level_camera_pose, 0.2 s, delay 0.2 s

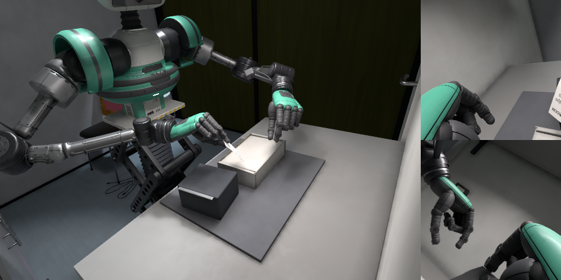R 2 304 552, 77 60 -22, 60 -79 -9, 0, tips 16 40 123, 19 50 125, 7 45 63, -10 43 56, -22 42 51. L 139 319 580, -29 87 -38, -10 37 92, 21, tips 15 -22 124, 15 -71 125, 7 -44 74, -10 -40 66, -22 -39 60. Base. Camera 1321, -5 47 88, 99 11 0
R500576388577560478560421491000t500500500i500500500m500500500r500500500l500500500 L535580395471587462490537592021t500500500i500500500m500500500r500500500l500500500 B500500500

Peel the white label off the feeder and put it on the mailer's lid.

R507578397571556457550417474000t503509497i501488495r500499500
